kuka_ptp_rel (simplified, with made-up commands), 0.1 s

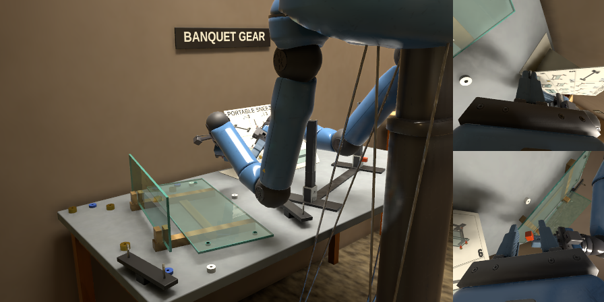R joints -9 30 77 55 -108 -30, 545 36 123, -25 75 -61, -75 25 62, 40. L joints 3 8 116 29 -89 -129, 571 129 129, 53 -46 -71, 49 -52 70, 3. Torso joints 551. Base. Camera -689 852 532, 84 -48 -25, -50 -87 -2

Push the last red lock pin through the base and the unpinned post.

R: PTP_REL {A1 -0.21, A2 0.43, A3 -0.82, A4 0.33, A5 -0.04, A6 -0.23}
L: PTP_REL {A1 0.10, A2 -0.18, A3 0.30, A4 0.23, A5 -0.10, A6 -0.79}
L: GRIP(0.0)
